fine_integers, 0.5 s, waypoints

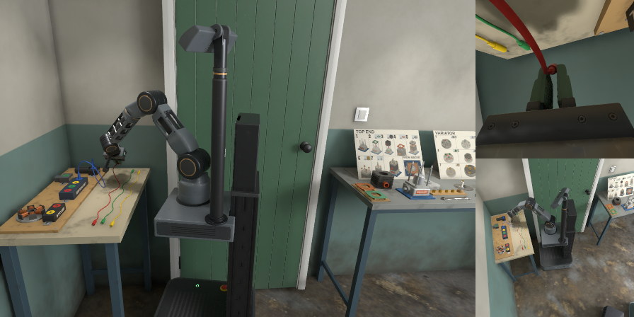R 522 -273 88, 12 -70 -71, 99 11 6, 10. Base. Camera -180 1186 631, 4 -95 -32, -100 -6 5
52198,-27258,8840,16550,18019,-6193,1011,0,0,0

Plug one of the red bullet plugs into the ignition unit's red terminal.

56072,-14769,14012,21976,19389,-981,0,8,0,5
